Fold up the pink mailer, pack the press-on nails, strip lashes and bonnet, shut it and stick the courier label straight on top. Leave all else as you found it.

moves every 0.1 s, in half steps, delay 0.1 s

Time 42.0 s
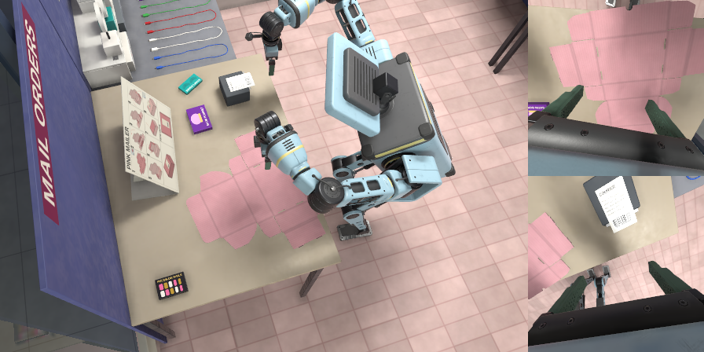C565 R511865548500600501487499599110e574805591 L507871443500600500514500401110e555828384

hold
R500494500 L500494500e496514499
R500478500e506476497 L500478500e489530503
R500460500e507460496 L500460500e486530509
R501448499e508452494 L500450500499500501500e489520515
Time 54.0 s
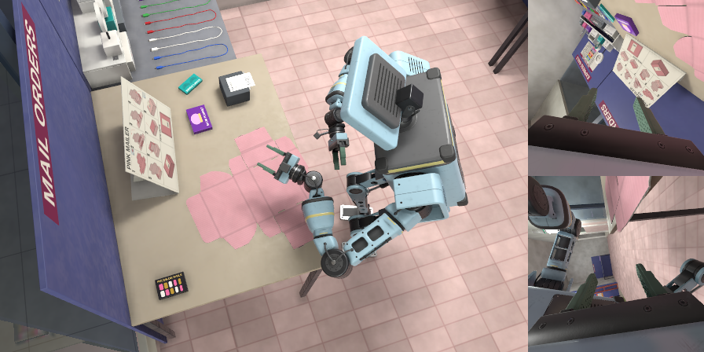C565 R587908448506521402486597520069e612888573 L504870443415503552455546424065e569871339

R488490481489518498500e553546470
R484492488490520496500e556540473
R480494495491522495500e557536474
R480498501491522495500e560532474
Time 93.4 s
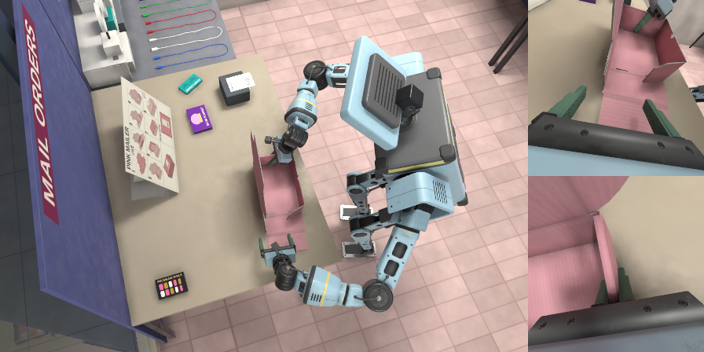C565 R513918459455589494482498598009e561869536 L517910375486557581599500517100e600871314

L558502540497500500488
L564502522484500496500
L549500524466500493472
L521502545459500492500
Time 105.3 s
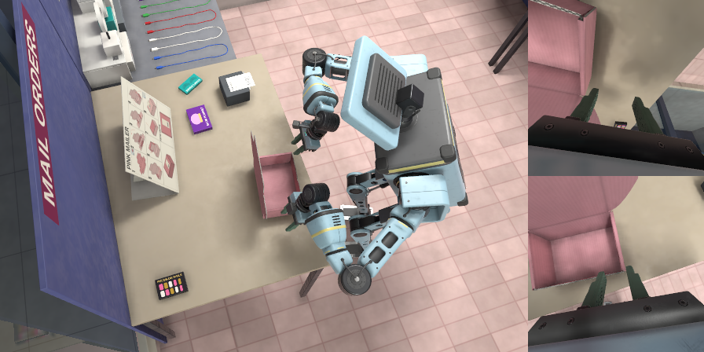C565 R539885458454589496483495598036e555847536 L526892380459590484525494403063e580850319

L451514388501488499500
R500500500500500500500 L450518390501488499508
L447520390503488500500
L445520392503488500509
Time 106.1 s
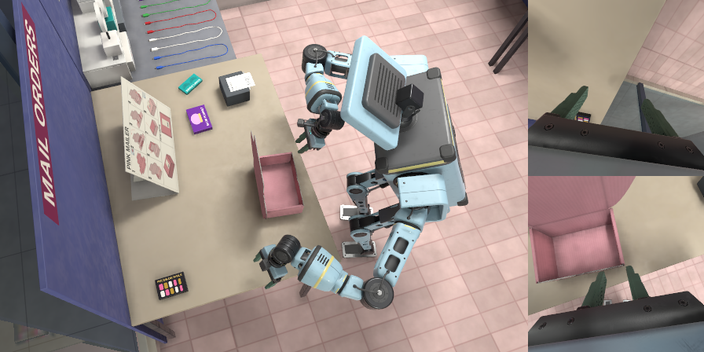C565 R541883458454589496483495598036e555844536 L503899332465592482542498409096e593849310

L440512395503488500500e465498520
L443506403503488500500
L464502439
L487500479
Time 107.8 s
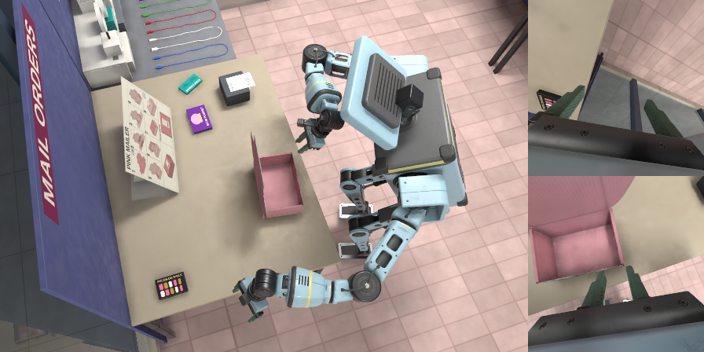C565 R541883459454589497484495599036e554845536 L488901308467592481550500413105e584849316

B539519470
B548523463
R496502499 B553524460
B551524461
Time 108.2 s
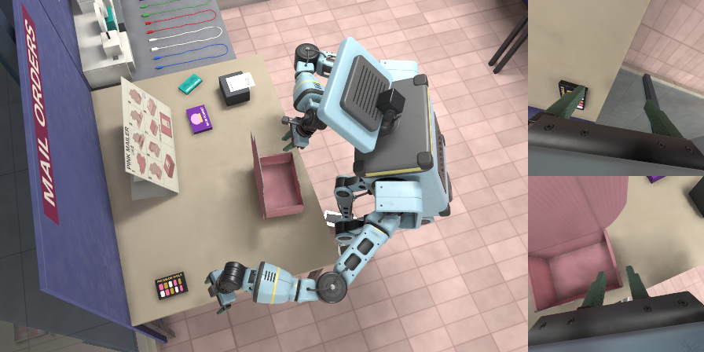C565 R524883461454589501493495600036e547845537 L457902316465593485541501409105e558849315

B545521464
B536517471
B523511482
B510505492
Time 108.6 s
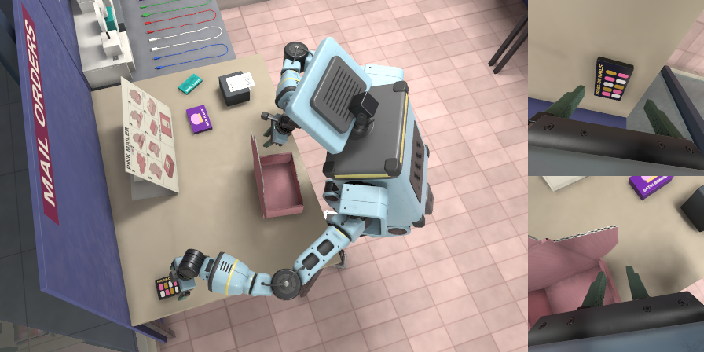C565 R507884466455589506503495600036e537845539 L426902328464593488532500405105e524849317

hold
hold
hold
hold
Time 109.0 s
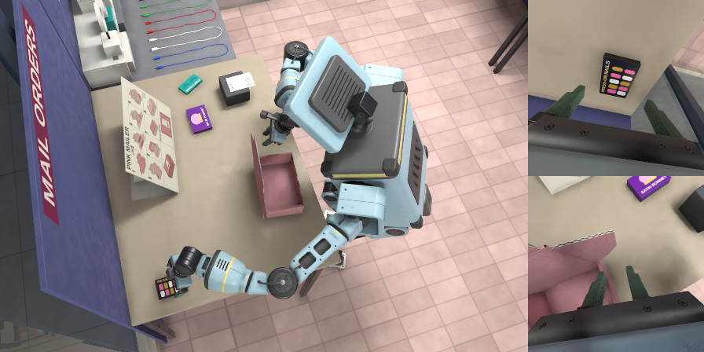C565 R507883466455589506504495600036e536845539 L426901329464593488532500405105e520849317

hold
hold
hold
L491534497
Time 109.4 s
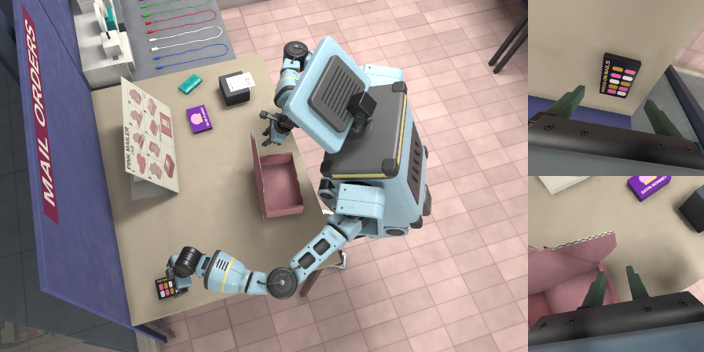C565 R506883466455589506504495600036e536845539 L425902329464593488532500405105e520849317

L481566496
L481572496
L486554498
L491542497
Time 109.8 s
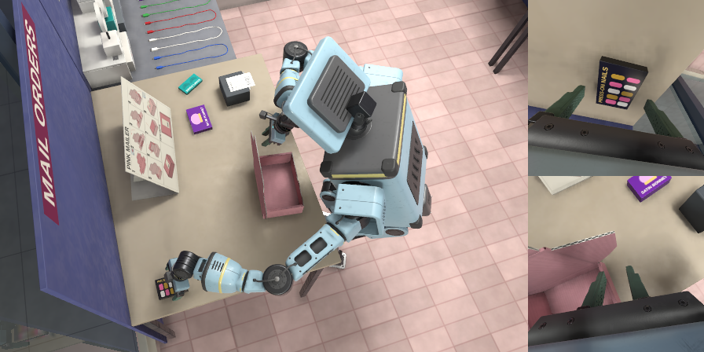C565 R506883466455589506504495600036e536845539 L422914328464593488531500405105e517853321

L493532499
L496516499
hold
L500500500
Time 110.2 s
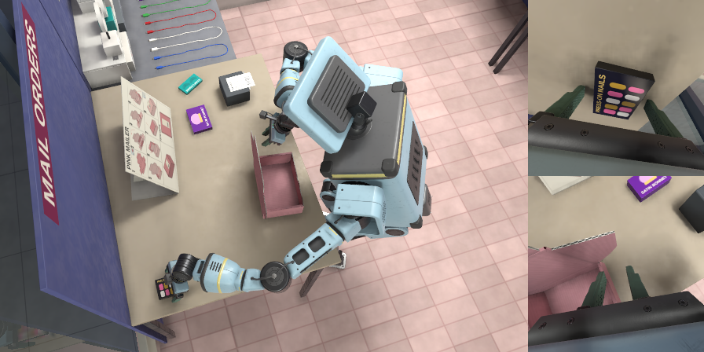C565 R506883466455589506504495600036e536845539 L421919327464593488531500405105e516856324

L500500500499500499460
hold
L499500501500500500500
hold
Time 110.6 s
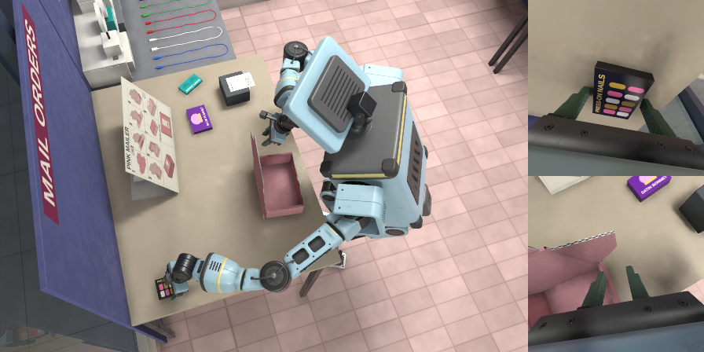C565 R506883466455589506504495600036e536845539 L421919327465593488531500405083e515856324

L500500500
hold
L503494500
L509466503
L514436505500500500490
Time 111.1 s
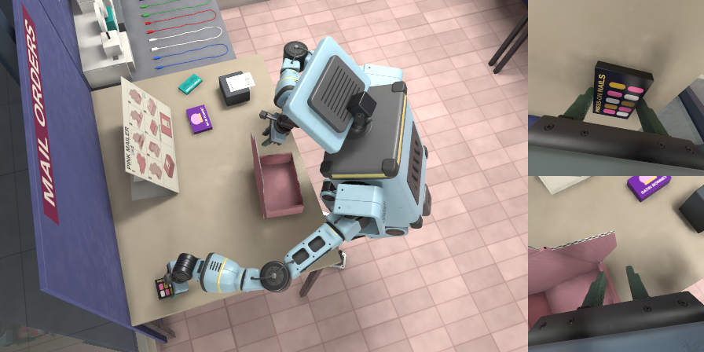C565 R506883466455589506504495600036e536845539 L421919327464593488531500405073e516856324

L517420505
L517426505
L510454504
hold
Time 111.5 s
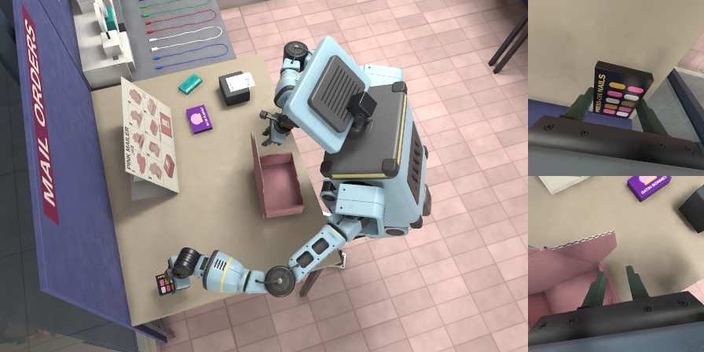C565 R506883466455589506504495600036e536845539 L424904329464593488531500405073e519850319

hold
hold
L500500500
hold
L501500499
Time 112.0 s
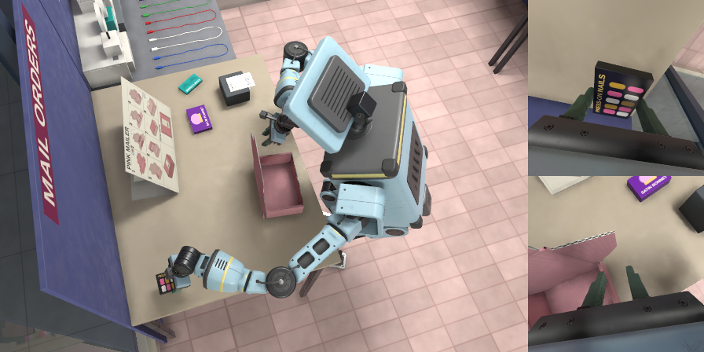C565 R506883466455589506504495600036e536845539 L425902329464593488531500405073e519849318

L503500497
hold
hold
hold
R495506550499496501504
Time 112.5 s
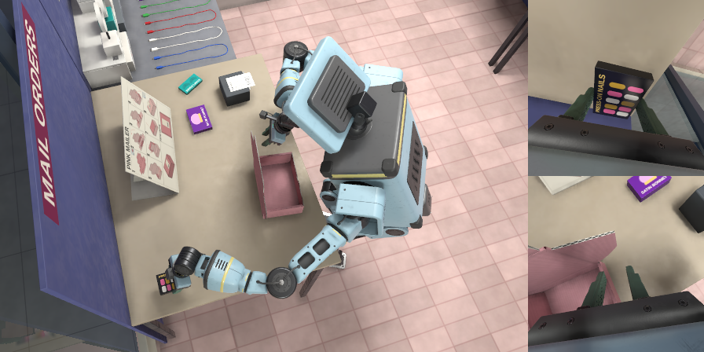C565 R506883466455589506504495600036e536845539 L425902328464593488531500405073e519849318

R492512599499492501509
R492516623497490503500
R491516621499490504505e605502604
R490516619499492504500e612498591
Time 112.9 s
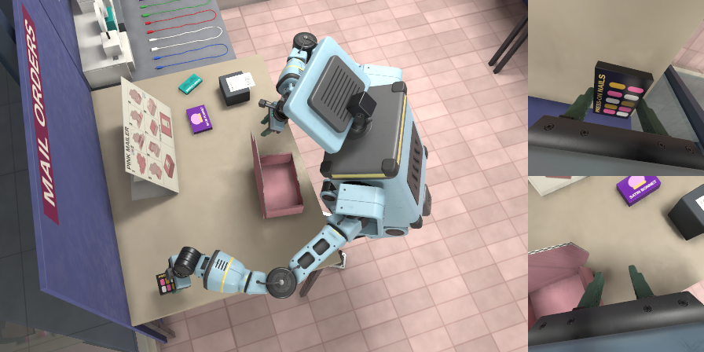C565 R505885483453588503499496600045e549847556 L425902329464593488531500405073e519849318

R488514618499492504504e614498577
R490514619497490503500e617496565
R491514618497490503505
R490514619499492504500 L500498500
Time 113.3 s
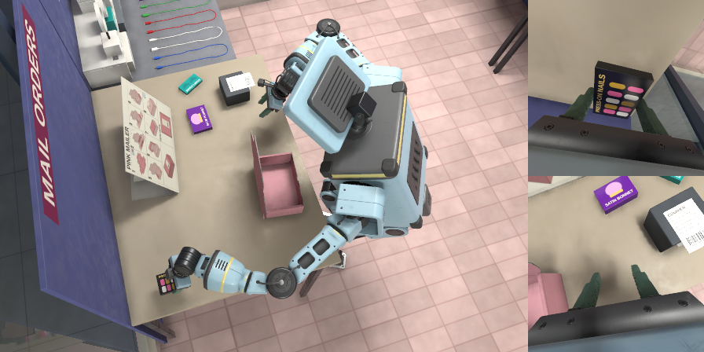C565 R503889508451587498492498600054e573846573 L425902328464593488531500405073e519849318

R490514616500492503504
R491514618500490503500
R490514619499490504505
R490516619499490504500
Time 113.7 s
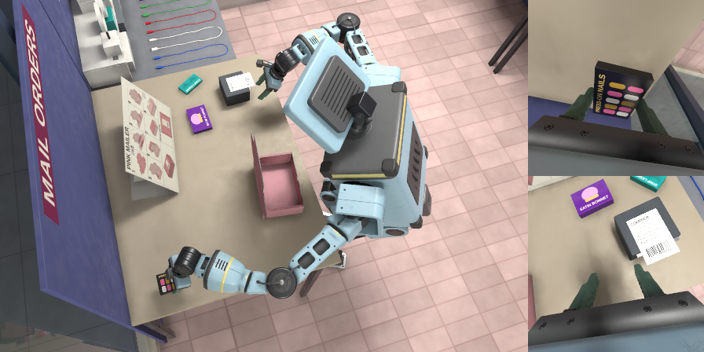C565 R501892534449586494485498599063e593845579 L425902328464593488531500405073e519849318

R491516618497490503504
R490514616497490503500
R490514619499490504505e517490502
R491514618500490503500e503496500
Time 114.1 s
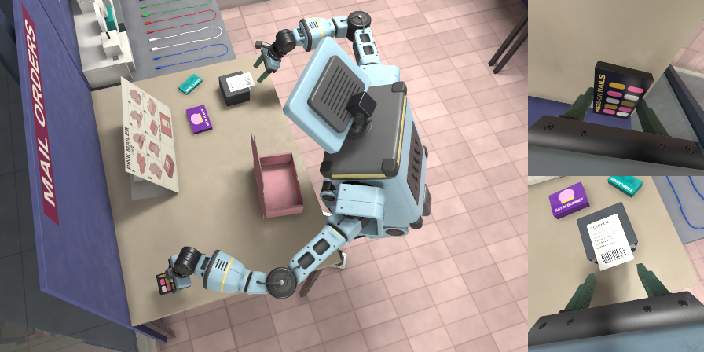C565 R499895559448585488478500598072e603844580 L425902328464593488531500405073e519849318

R490512619500492503504e493504499
R491516615499492504500
R491516615499490504505
R491514606500490503500
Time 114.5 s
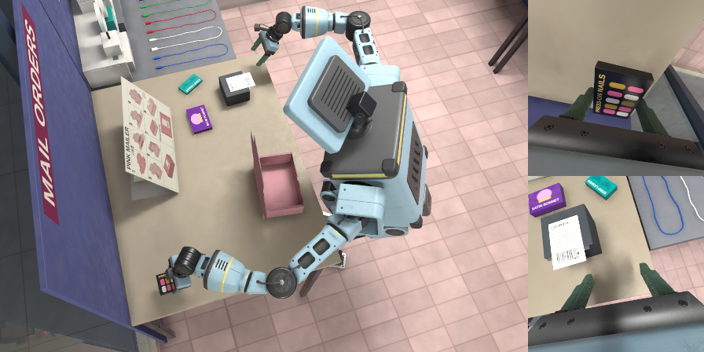C565 R497898585447583484472500596081e601844580 L425902328464593488531500405073e519849318

R491512598500492503500
R494510574500496503500
R497506535501498501500
L500500500
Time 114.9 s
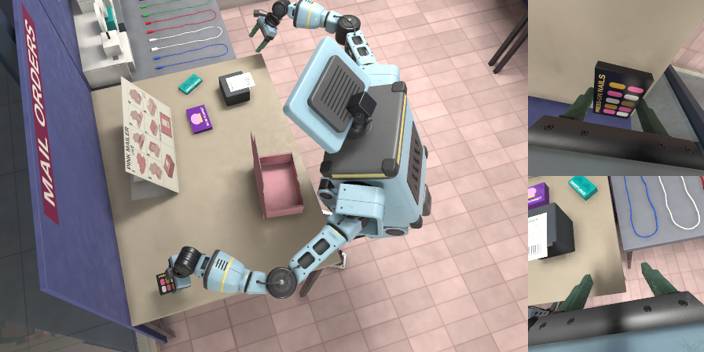C565 R495901605446582480466501594086e591848579 L425902328464593488531500405073e519849318

hold
hold
B499498503
B499494511
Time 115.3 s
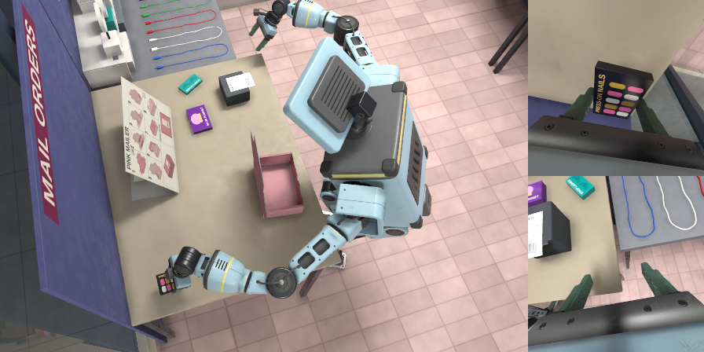C565 R495901606446582480466500594086e590848578 L425902328464593488531500405073e519849318

B499488523
B498481535
B497475545
B497471553
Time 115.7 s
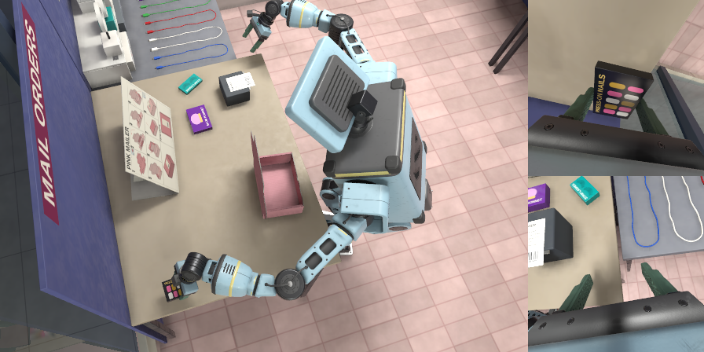C565 R486901603448582477460500592086e583848581 L433902321465593486537500407073e528849317

B497468559
B497466564
B498464566
B498465565
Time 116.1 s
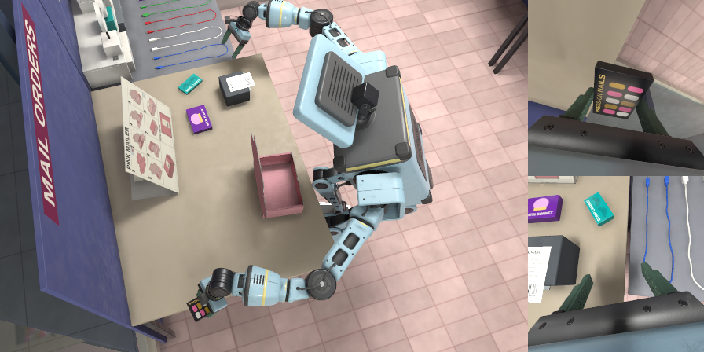C565 R462901592452582468445500583086e561848587 L459902305468593480553500415073e553849317

B497467561
B497470557
B498473550
B498478540
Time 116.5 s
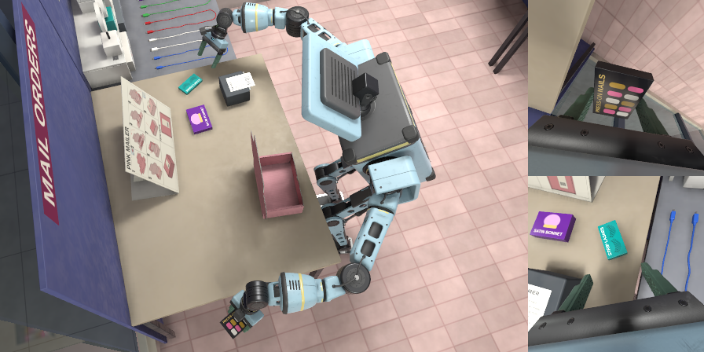C565 R439901576459582460430500572086e537848589 L489902294472593475568500426073e579849323

B498485529
B499491517
hold
hold
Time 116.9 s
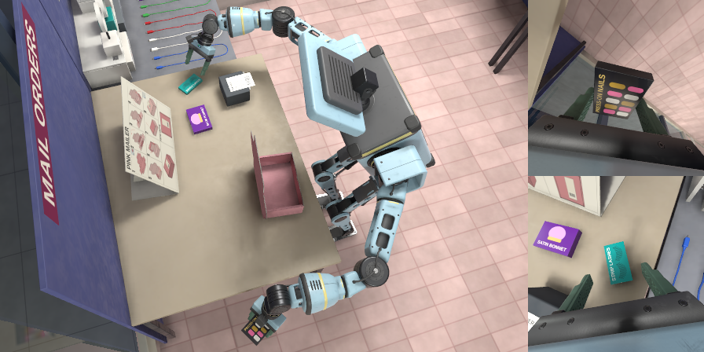C565 R428901566463582456424500565086e525848589 L504902290475593472574500433073e592849327

hold
hold
hold
L527492533500504500500
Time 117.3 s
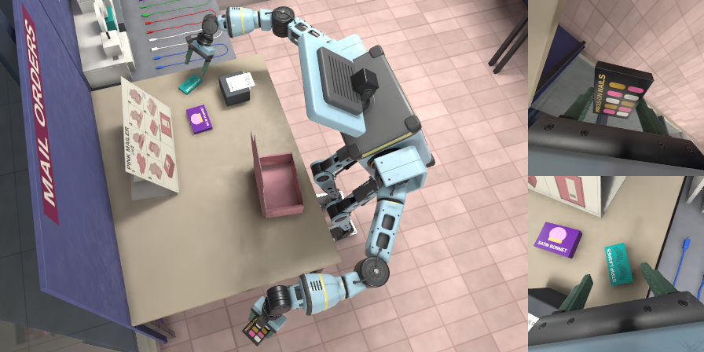C565 R428901566463582457424500565086e525848589 L504902290475593472574500433073e592849327

L555486567500510500500
L568478585500514500500
L567470598501516499500
L563464608501516499500
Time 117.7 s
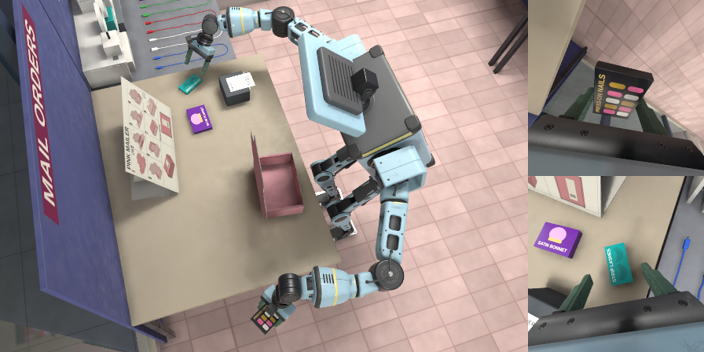C565 R428901566463582456424500565086e525848589 L513899301473592473570500429073e604847324

L559460613501516499500
L551456613501516499500
L542450616501518499500
L534450619501518499500
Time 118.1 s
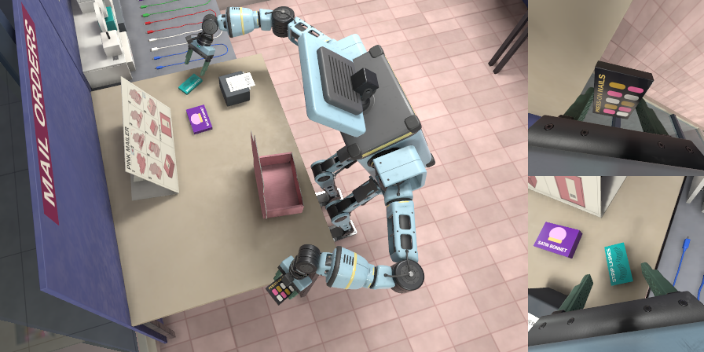C565 R428901566463582456424500565086e525848589 L526891325470592476561499421073e617843323

L525450622501518499500
L517454625501518499500e463492498
L510458627501518499500
L504466630500518500500
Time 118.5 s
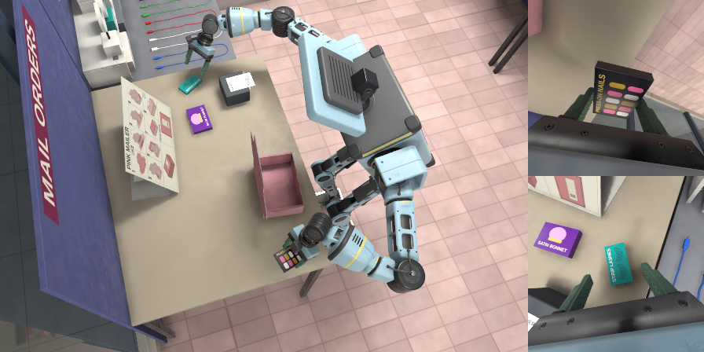C565 R428901566463582456424500565086e525848589 L531880350468593481550499414073e614842323

L499476630500518500500
L493486633503518500500
L488496633501518499500e373500540
L485510631500518500500
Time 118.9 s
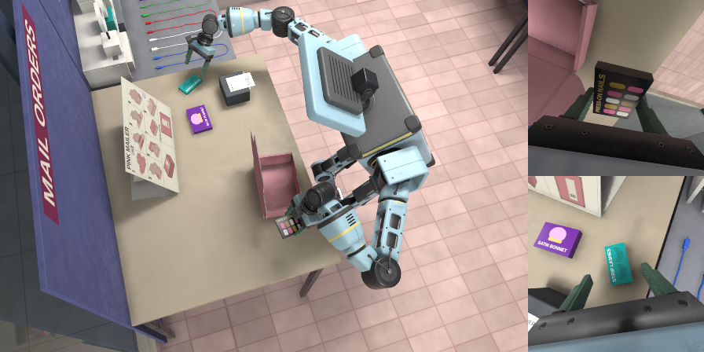C565 R428901566463582457424500565086e525848589 L531875378465593485539500408073e594842326

L482524631500518500500e376502562
L483538627501516499500e388498568
L481548620501514501500e399508576
L481558617501514501500
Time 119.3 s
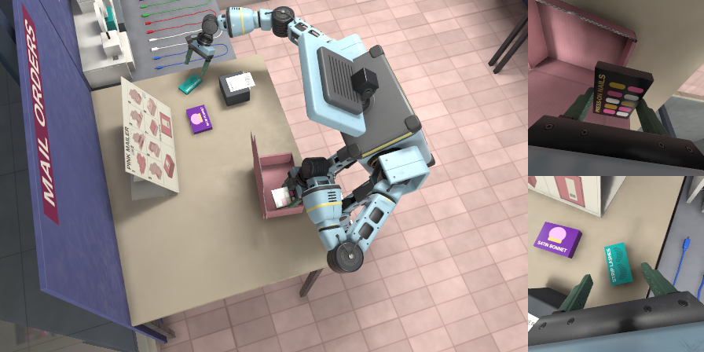C565 R428901566463582457424500565086e525848589 L527880406464593489527499404073e567842339

L481568611501514499500
L480582583501510499500
L480602539
L483604506501502501500
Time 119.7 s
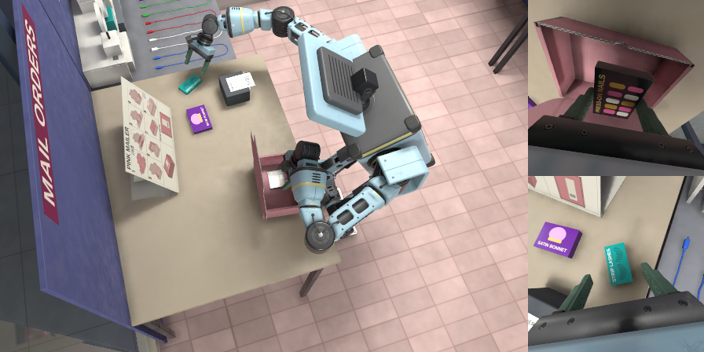C565 R428901566463582457424500565086e525848589 L523894428464593492518499402073e550850356

L487592493
L491572495
L497554497
L500534497500500500514
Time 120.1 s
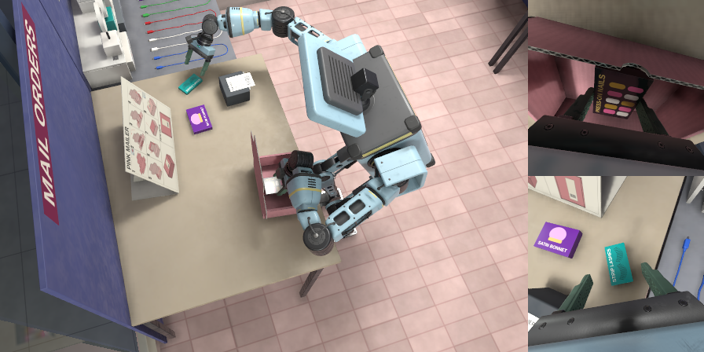C565 R428901566463582457424500565086e525848589 L520914429463593493517499401073e553861357

L500514497
hold
hold
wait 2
R485536486 L507458501
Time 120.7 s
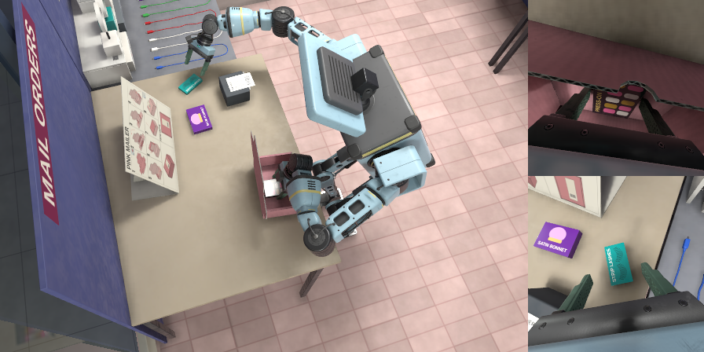C565 R428901566463582456424500565086e525848589 L520918429463593493517499401087e554863357

R472570474500498500500 L511416502
R472578468 L513396501
R478564477500498500500 L512400492500500500500
R485548484 L510416452
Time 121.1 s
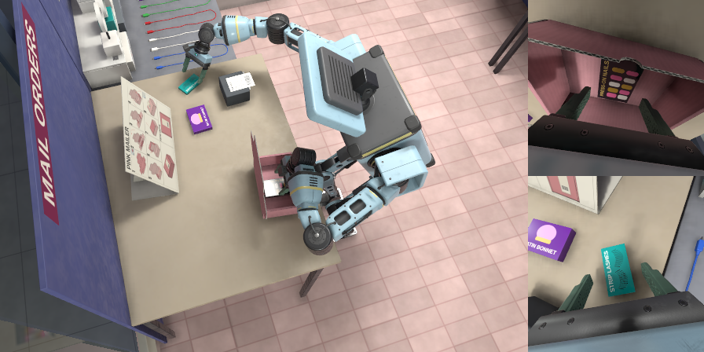C565 R424912562464582456423500564086e520854582 L522904429463593493517500401087e552856357

R491536489500500500460 L504434405
R494518492 L499442381
L497442377
L499442378
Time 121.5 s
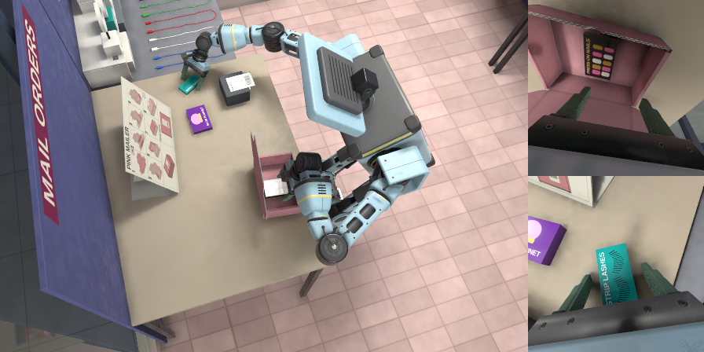C565 R421920559464582456423500564086e516858577 L523888413463593494517500401087e563846342

L500442380
L499442378
L499446387
L499466428
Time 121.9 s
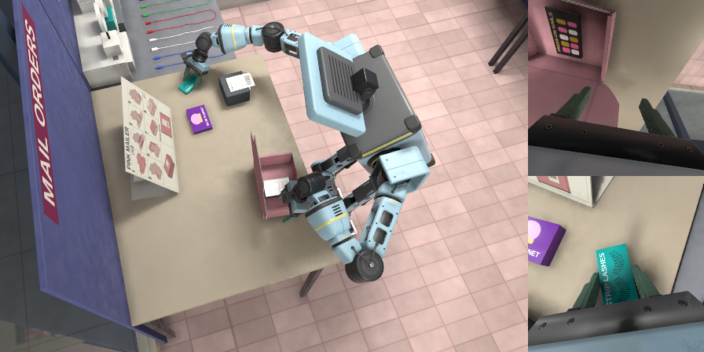C565 R421920559463582456423500564054e516858577 L523875386463593494517500401087e587840328

R503496503
R509468511
R515438522500500500490 L499500501
R521420528
